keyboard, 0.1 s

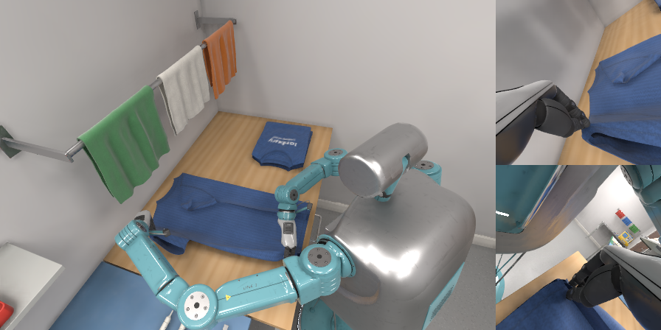R 96 895 447, -2 98 -20, -10 -20 -97, 0, tips 15 36 125, 21 51 126, 4 51 127. L -399 803 511, -6 99 14, 37 16 -92, 0, tips 12 -48 122, 21 -43 123, 3 -52 127. Base. Camera 1730, -4 69 72, 100 6 0

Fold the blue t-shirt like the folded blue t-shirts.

R> d1 w1 k1 L> d2 r5 w5
